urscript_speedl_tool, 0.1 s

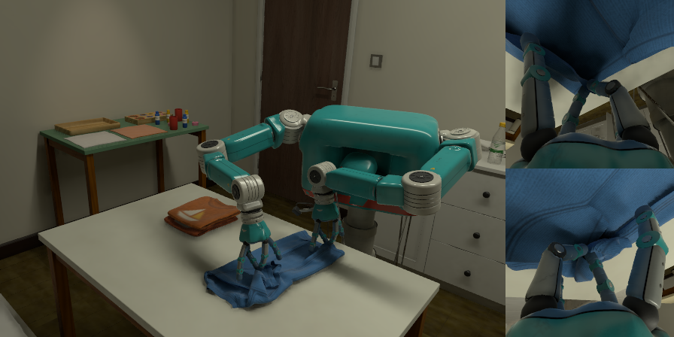R 39 607 939, 18 96 -21, 67 -28 -69, 0, tips 0 -13 121, 76 0 122, 0 0 123, -75 0 122. L 252 620 1111, 14 98 -14, -67 20 71, 0, tips 0 3 122, 81 0 120, 0 -7 124, -75 0 122. Base. Camera 655, 1 33 94, 100 -3 0

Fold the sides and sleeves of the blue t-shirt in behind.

speedl(in_tool([0.003, -0.029, 0.016, -0.09, 0.04, 0.02]), a=5) # right
rq_move(255) # right
set_thumb([0.000, 0.000, 0.000]) # right
set_index([0.000, 0.000, 0.000]) # right
set_middle([0.000, 0.000, 0.000]) # right
set_ring([0.000, 0.000, 0.000]) # right
speedl(in_tool([-0.002, 0.016, 0.011, 0.00, 0.00, 0.00]), a=5) # left
rq_move(255) # left
set_thumb([0.000, 0.000, 0.000]) # left
set_index([0.000, 0.000, 0.000]) # left
set_middle([0.000, 0.000, 0.000]) # left
set_ring([0.000, 0.000, 0.000]) # left
set_base([0.000, 0.000, 0.00])
